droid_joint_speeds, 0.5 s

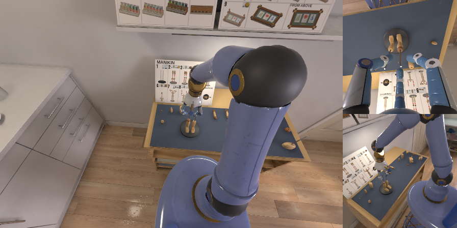R joints -14 16 -1 117 1 45 -39, 443 91 202, 2 1 -100, 62 79 2, 36, tips 0 -26 147, 22 13 146, -23 13 147. Torso joints 576. Base. Camera 12 158 789, 57 5 -82, 9 -100 0

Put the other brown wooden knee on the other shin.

[0.24, -0.13, -0.13, -0.02, 0.04, 0.17, -0.22, 0.74, 0.000, 0.000, 0.000, 0.000, 0.000, 0.000, 0.000, 0.000, 0.000, 0.000, 0.000, 0.000, 0.000]
